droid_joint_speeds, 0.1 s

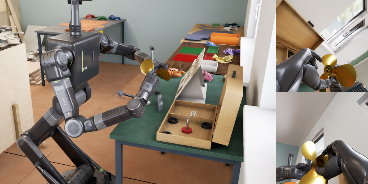R joints 22 8 -15 98 129 -53 -57, 436 14 1070, -6 100 0, 38 3 93, 20, tips 15 23 125, 14 70 125, 6 45 62, -10 43 56, -22 42 51. L joints 41 65 -51 123 141 -4 14, 435 98 1068, -2 -100 -1, -100 2 -4, 39, tips 15 -10 124, 15 -84 125, 6 -43 74, -10 -40 66, -22 -39 60. Torso joints 283. Base. Camera 875 -1418 1556, -32 88 -36, 94 34 2

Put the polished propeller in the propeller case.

[-0.01, 0.00, 0.00, 0.01, 0.00, 0.00, 0.00, 0.96, 0.000, 0.000, 0.000, 0.000, 0.000, 0.000, 0.000, 0.000, 0.000, 0.000, 0.000, 0.000, 0.000, 0.000, 0.000, 0.90, 0.18, -0.95, 0.05, 0.16, 0.14, 0.42, 0.59, 0.000, 0.000, 0.000, 0.000, 0.000, 0.000, 0.000, 0.000, 0.000, 0.000, 0.000, 0.000, 0.000, 0.000, 0.000, 0.000, 0.000, 0.000, 0.00]
